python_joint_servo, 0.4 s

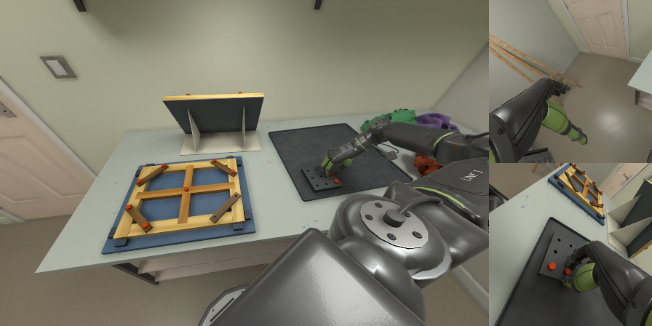R joints 80 109 -105 74 139 -72 -103, 211 -617 42, -1 0 -100, 61 79 -1, 18, tips 15 31 125, 24 63 126, 7 63 125, -10 40 66, -21 39 60. L joints 35 114 10 113 99 -100 52, 296 447 422, 0 0 -100, -82 -57 0, 96, tips 15 12 123, 21 -106 124, 4 -106 125, -13 -107 122, -28 -104 102. Torso joints 378. Base. Head -38 45. Camera 82 -52 550, 55 -44 -71, -62 -78 0
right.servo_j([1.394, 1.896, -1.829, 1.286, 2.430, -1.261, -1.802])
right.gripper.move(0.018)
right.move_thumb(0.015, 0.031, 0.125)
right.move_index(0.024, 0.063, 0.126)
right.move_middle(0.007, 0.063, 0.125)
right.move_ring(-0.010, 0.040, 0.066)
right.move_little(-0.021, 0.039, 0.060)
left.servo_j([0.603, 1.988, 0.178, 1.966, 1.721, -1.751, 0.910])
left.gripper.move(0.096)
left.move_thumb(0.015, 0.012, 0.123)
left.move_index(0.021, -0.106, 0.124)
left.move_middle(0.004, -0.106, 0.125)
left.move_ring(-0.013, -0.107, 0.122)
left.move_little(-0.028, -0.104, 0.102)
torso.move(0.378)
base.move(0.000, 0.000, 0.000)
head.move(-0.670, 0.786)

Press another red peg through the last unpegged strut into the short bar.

right.servo_j([1.395, 1.895, -1.836, 1.285, 2.432, -1.256, -1.807])
right.gripper.move(0.000)
right.move_thumb(0.015, 0.034, 0.124)
right.move_index(0.024, 0.053, 0.126)
right.move_middle(0.007, 0.060, 0.125)
